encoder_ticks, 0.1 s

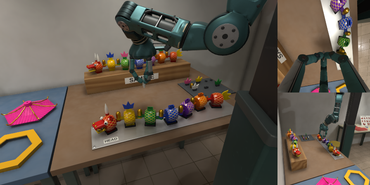R joints -75 12 95 -43 -105 -98, 247 325 931, 1 -1 -100, -94 33 -1, 3, tips 0 -10 152, 8 4 151, -10 6 151. Torso joints 812. Base. Camera -329 230 1187, 86 18 -47, 18 -98 -5
1200,2182,3128,1564,848,928,3,0,-10,152,8,4,151,-10,6,151,812,0,0,2048

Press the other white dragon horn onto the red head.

1107,2233,3069,1568,812,992,13,0,9,140,-16,-9,133,14,-8,134,812,0,0,2048
